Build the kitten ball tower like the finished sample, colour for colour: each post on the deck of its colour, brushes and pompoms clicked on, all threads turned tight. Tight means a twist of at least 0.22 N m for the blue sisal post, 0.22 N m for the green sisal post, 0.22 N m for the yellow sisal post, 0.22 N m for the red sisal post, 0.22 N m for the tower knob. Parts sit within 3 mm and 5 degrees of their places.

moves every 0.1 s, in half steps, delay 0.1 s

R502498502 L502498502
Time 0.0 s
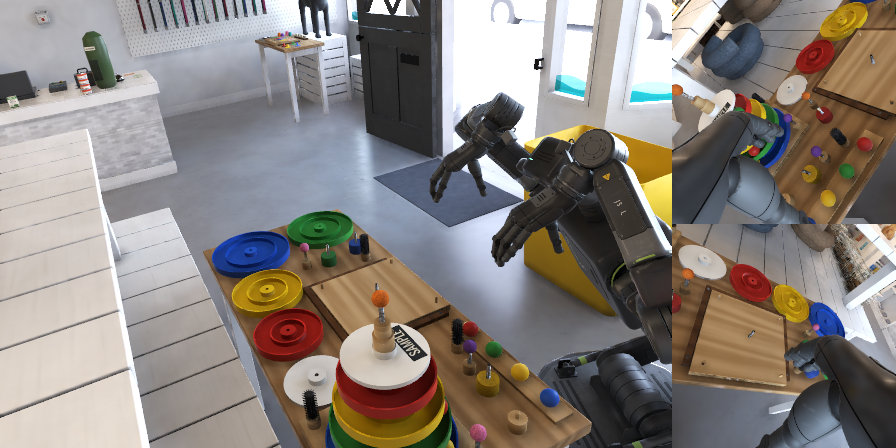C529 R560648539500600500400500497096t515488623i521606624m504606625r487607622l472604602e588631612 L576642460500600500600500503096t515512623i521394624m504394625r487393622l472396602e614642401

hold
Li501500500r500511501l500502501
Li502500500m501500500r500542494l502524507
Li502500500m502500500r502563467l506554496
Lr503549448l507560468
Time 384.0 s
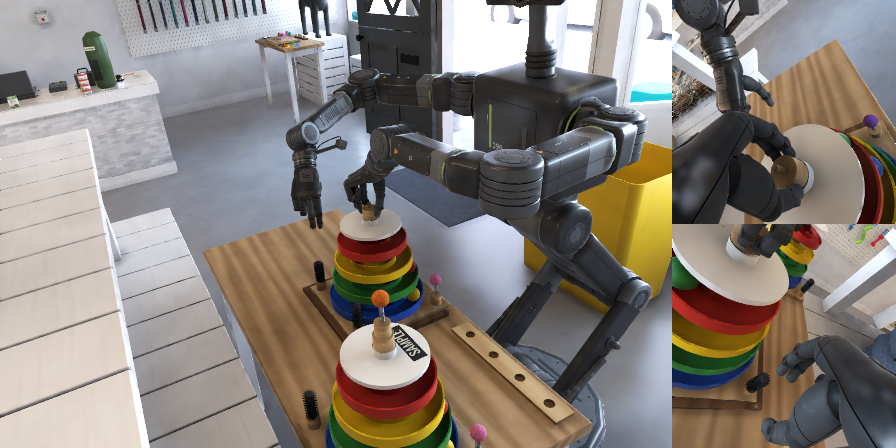C529 R468663554500600500502500400049t515515624i523579625m506579625r490541566l479539560e510601638 L503645526500600499556499417028t516475624i525433625m506432625r490459557l478460553e559595440

L499498496502592498500
L500498498500602498500
L500498498500610498500t499481495i498511497r499499499
L502498498500616500500e449508599
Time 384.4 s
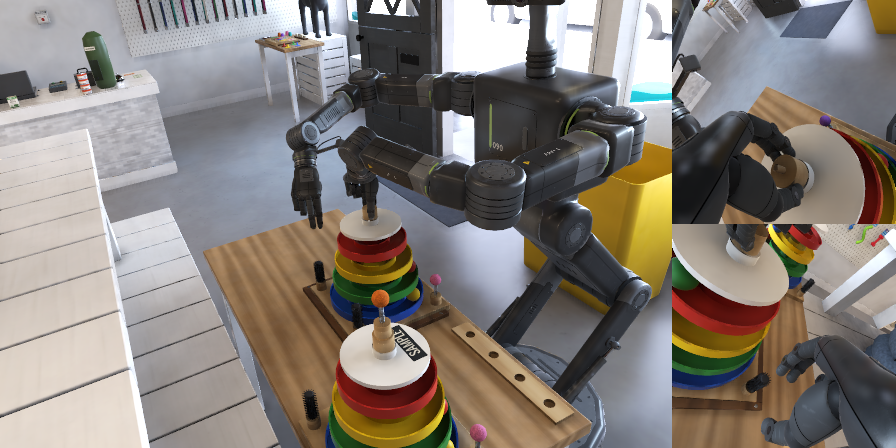C529 R468663554500600500502500400049t515515624i523579625m506579625r490541566l479539560e510601638 L503645525499600499491499400028t516475624i525433625m506432625r490458556l478459551e555603447

L502498498500614498500e453474608
L502498498500610498500e460460613
L502496498500596498500
L502496498500574500500
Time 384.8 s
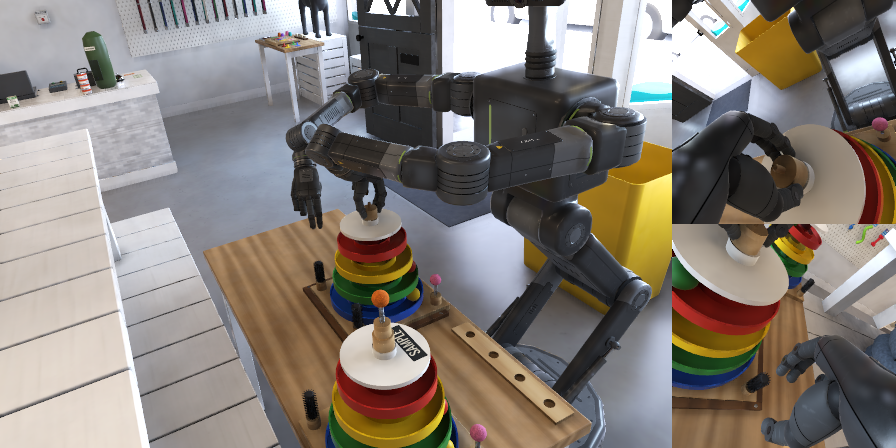C529 R468663554500600500502500400049t515515624i523579625m506579625r490541566l479539560e510601638 L503645525499600501419500441028t516475624i525433625m506432625r490458556l478459551e544599471

L504496499498548498500
L504496499498524498500
Lt499483496i498510498m500509497r500499500
Lt499487497i498508498m500507498
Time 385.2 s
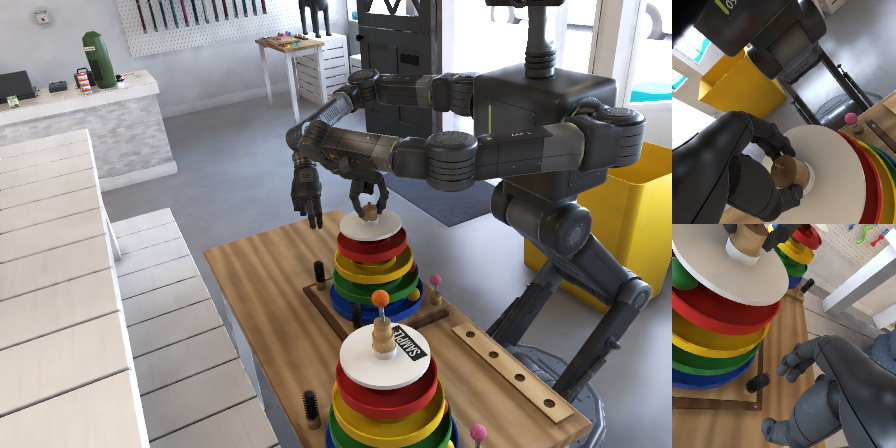C529 R468663553500600500503500400049t515515624i523579625m506579625r490541566l479539560e510601638 L503645525500600500408500460028t515475624i524433625m506432625r490457556l478459551e543599478

hold
Lt499489497i499507498m500506498
L502498500500498500500t500495499i500503499m500503499
L502498500500496502500t501500500i500499500m500499500
L502498500500482502500t500501500i500499500
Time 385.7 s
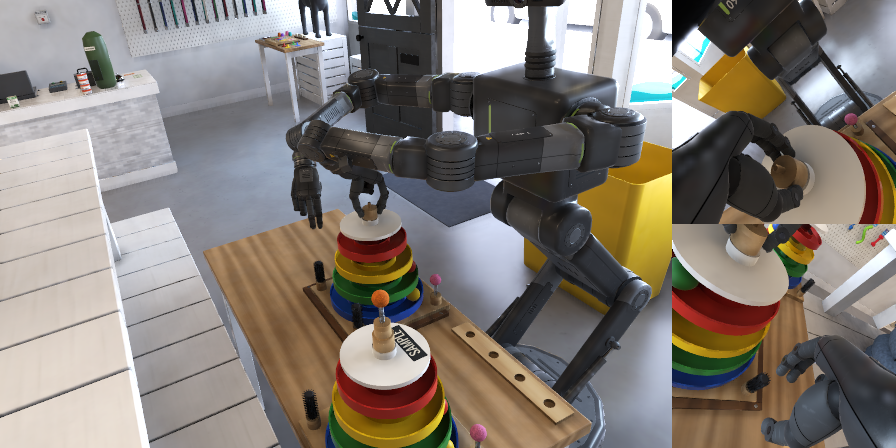C529 R468663553500600500502500400049t515515624i523579625m506579625r490541566l479539560e510601638 L503645525500600500409500459030t515476624i524432625m506431626r490457556l478459551e543599478

L504498499500464500500t500502500i500498500m500499500e504498467
L504498497500436500500i500498500m500498500
L504498497500410500500t500504500i500496500m500496500
L504498497502392500500t500503500i500496500r500500503l500501501e537504390
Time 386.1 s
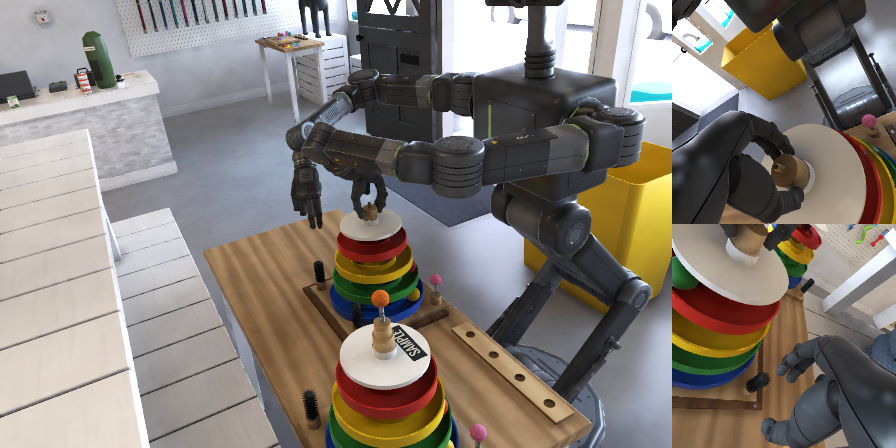C529 R468663554500600500502500400049t515515624i523579625m506579625r490541566l479539560e510601638 L503645525499600499433499426035t515479624i524429626m506428626r490457556l478459551e546600465

L504498499502382500500i499497500r500502506l501502505
L504496499500382502500i499499500r501504505l500501504e549476402
L504496501500388502500r500502505l501501506e547452422
L502496502502398502500r500500504e539428448
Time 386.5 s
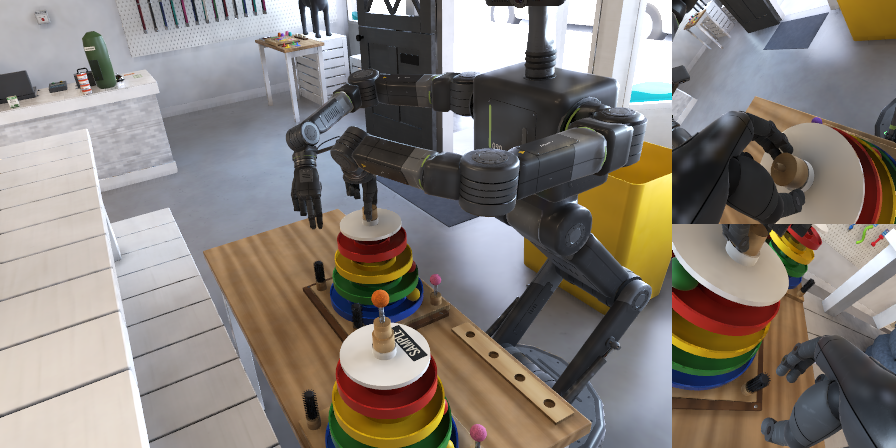C529 R468663553500600500503500400049t515515624i523579625m506579625r490541566l479539560e510601638 L503645525500600498498498400040t515481624i524426626m506426626r490460562l478460555e553598449

L502496502502414502500l501500504
L502496500502424502500r500500502l500500502
L504496499502428500500e518414509
L504498499502430500500
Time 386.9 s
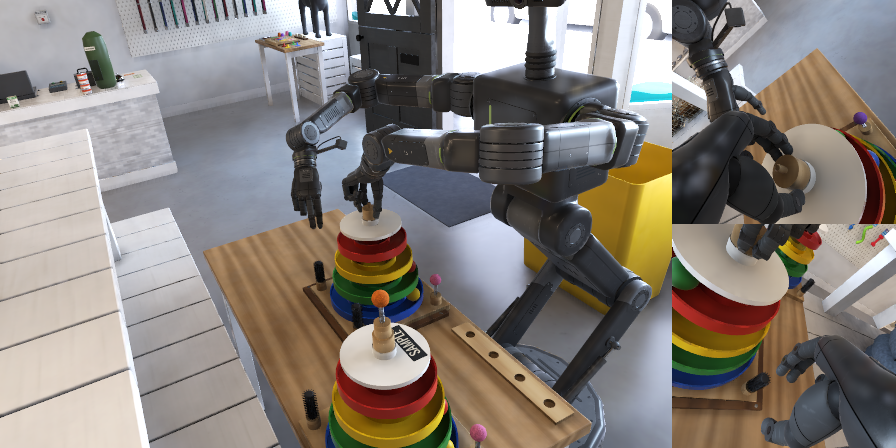C529 R468663554500600500502500400049t515515624i523579625m506579625r490541566l479539560e510601638 L503645525500600499560499420040t515481624i524426626m506426626r490460566l479461560e560579443

L504498499500430500500e500454524
L502500500500430500500e488506514
L500498500500420500500e477544508
L500496500500402500500
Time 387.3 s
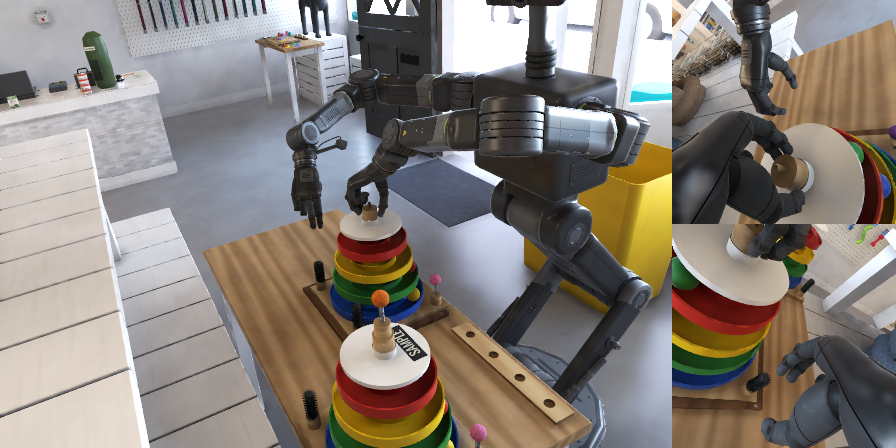C529 R468663554500600500502500400049t515515624i523579625m506579625r490541566l479539560e510601638 L503645525501600499591499459040t515481624i523426626m506426626r490460566l478461560e559576446

L502496500500388502500
L502496502500386502500
L502496502500398502500
L502498500498422500500e466532561
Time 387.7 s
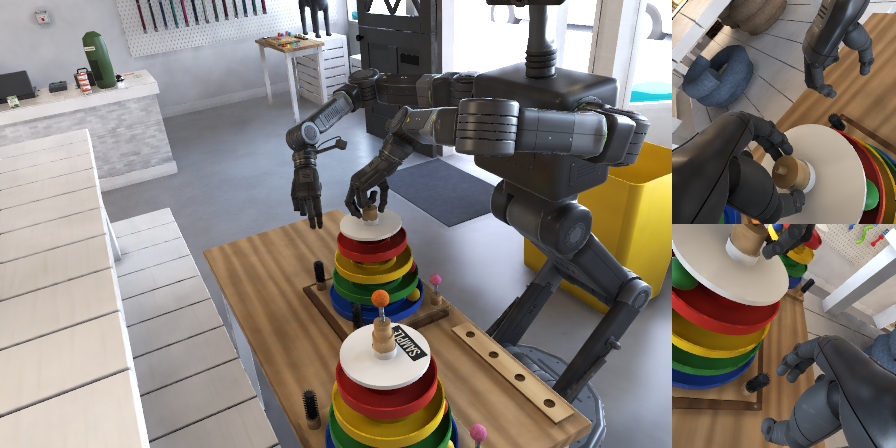C529 R468663554500600500502500400049t515515624i523579625m506579625r490541566l479539560e510601638 L503645526500600501597500525040t515481624i523426626m506426626r490460566l478461560e553576456

L502498498498452498500e476542535
L504500497500478498500
hold
hold
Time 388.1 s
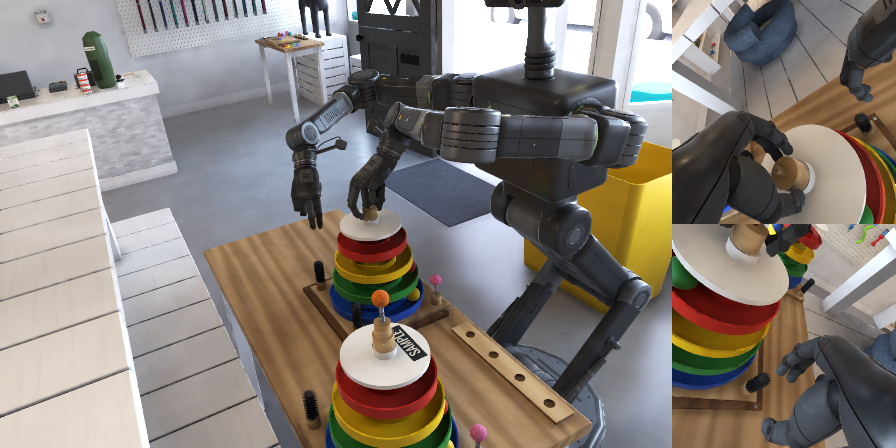C529 R468663553500600500503500400049t515515624i523579625m506579625r490541566l479539560e510601638 L503645525500600500585500553040t515481624i523426626m506426626r490460566l478461560e549582464

hold
L502498500500502500500t500498500i500503500m500503500e498510498
L502498500500504500500t500495500i500505500m500506500e497516496
L502498498500504500500i500505500m500506500e497520496
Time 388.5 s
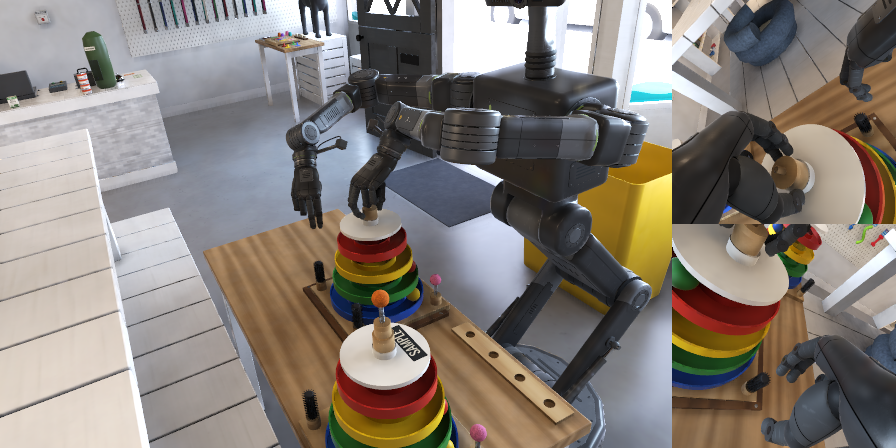C529 R468663554500600500502500400049t515515624i523579625m506579625r490541566l479539560e510601638 L503645526501600500586500552035t515479624i523429626m506429626r490460566l478461560e548583464

L504500497500506500500t500496500i500506500m500506500e499520492
L504498497500520500500t500501500i500506500m500501500
L504500499500538500500i500506500
L504498499500564500500t500485497i499506498m500508497r500500499l500500499
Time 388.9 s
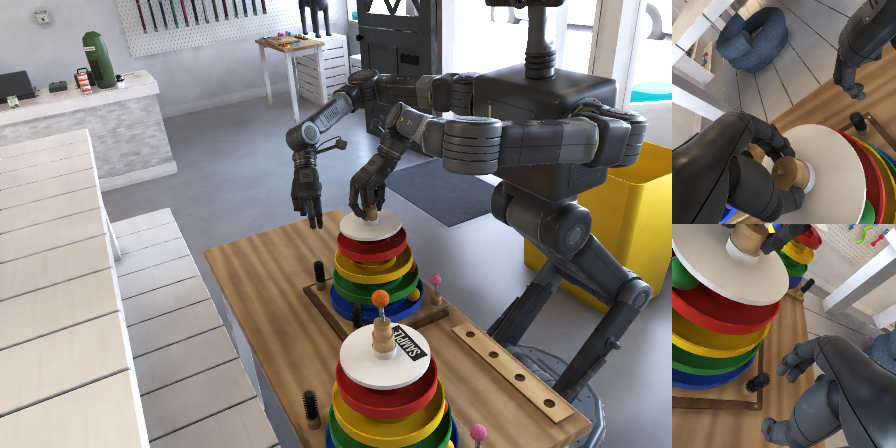C529 R468663554500600500502500400049t515515624i523579625m506579625r490541566l479539560e510601638 L503645525501600499592500539031t516479625i524434626m506432626r490460566l478461560e549586460

L504498499502586500500t502470491i498513495m499515494r500500497l501500497
L506498499502604500500t504461484i497520492m499520491e539514422
L506498499502610502500r500500497l501499497
L506498499500602502500i498521492m499520491r500500497
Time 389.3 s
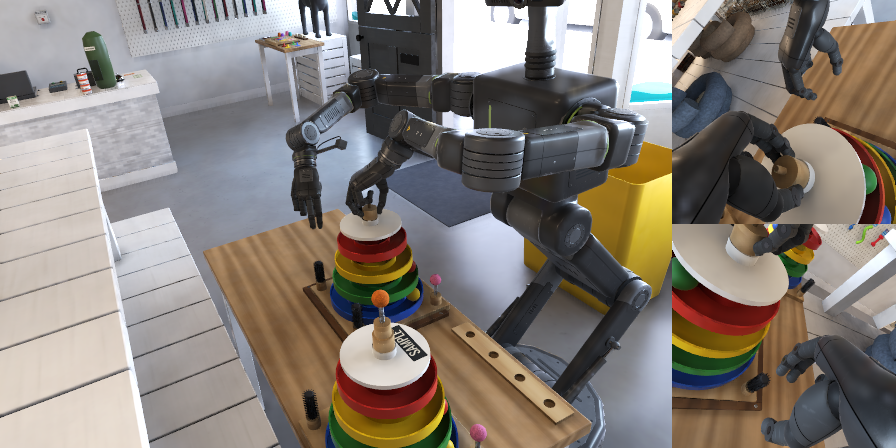C529 R468663553500600500502500400049t515515624i523579625m506579625r490541566l479539560e510601638 L503645525501600499596499473026t516475624i523434625m506434625r490460563l479461557e556588445

L504496499502592500500t503463485l500500498
L504496499502584500500r500500497l500500498
L504496499502582500500
L504496499500574500500r500499497l500499498
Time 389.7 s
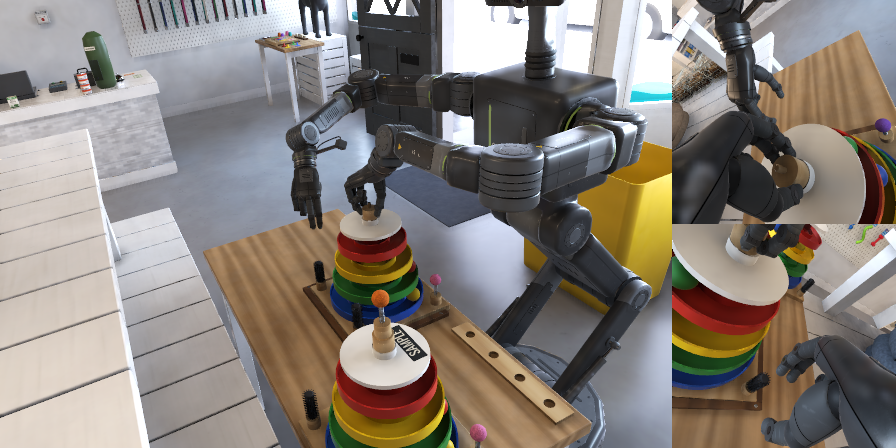C529 R468663554500600500502500400049t515515624i523579625m506579625r490541566l479539560e510601638 L503645525500600500563500422025t516474624i525434625m505435625r490460559l479460554e559594440

L504496499500564500500
L504496499500556500500t503465486i496521493m501518492r500499498l500499498e487526517
L504496499500552500500t501472490i496517494m501514494l500499498
L506496499500552500500r500499499
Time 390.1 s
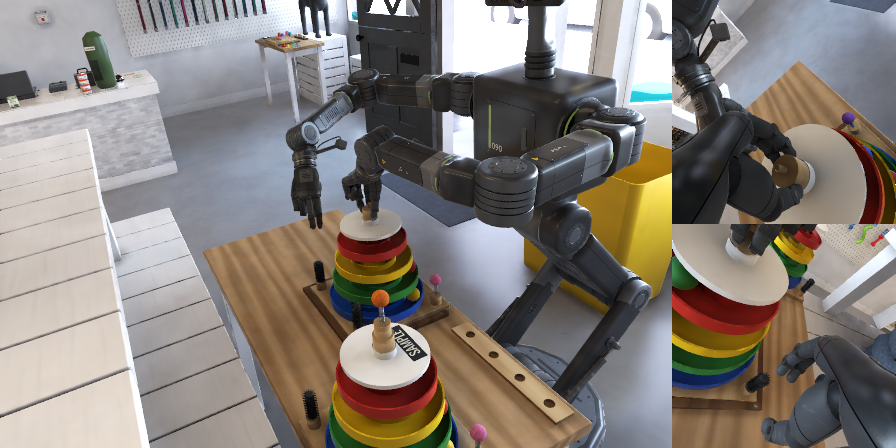C529 R468663554500600500502500400049t515515624i523579625m506579625r490541566l479539560e510601638 L503645525500600500531500405026t516475624i525434625m506434625r490459557l478459552e558599441

L506496499500552500500t502468488i496519494m499516493
L506496499500552500500t503465486i497521493m499518492r499499499
L506496499500552500500t503463485i497522492m500519491r499499499
L504496499498550500500e479504540
